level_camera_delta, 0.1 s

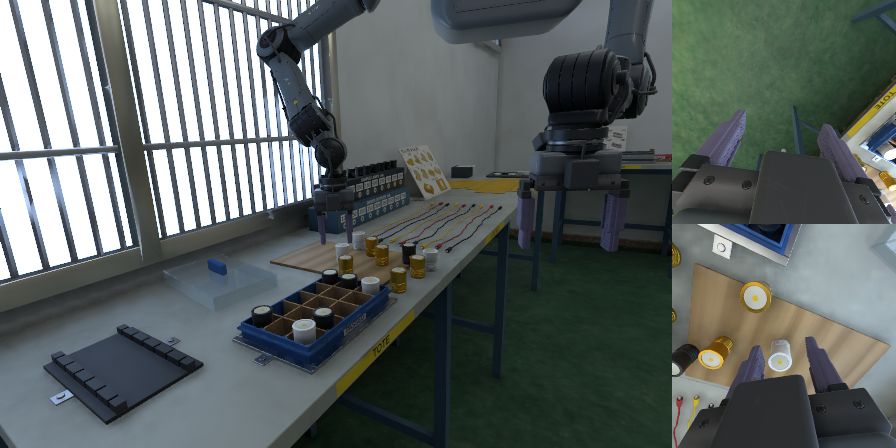R -13 248 878, 0 100 0, -100 0 4, 54. L 313 162 496, 0 100 0, -96 0 27, 94. Base. Camera 332, -1 24 97, 100 6 0

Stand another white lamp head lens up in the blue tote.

R512500530500505499500 L500500500 B500500500
